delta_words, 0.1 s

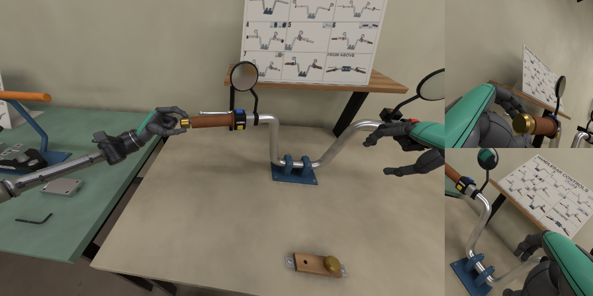R 358 259 263, -14 89 44, -28 -46 84, 54, tips 15 12 124, 23 81 125, 6 81 125, -10 41 66, -22 40 59. L -121 269 420, 99 10 -2, -8 58 -81, 26, tips 15 -25 124, 25 -66 126, 5 -66 125, -10 -43 56, -22 -42 51. Base. Head 3 34. Camera 524, 0 66 75, 100 1 0

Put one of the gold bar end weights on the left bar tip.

R right 0 close 1t500500500i500500500m500500500r500500500l500500500 L right 2 up 1 near 2 tipaway 28 tipleft 3 close 15t505471491i497516495m500514494r500500500l500500500 B500500500
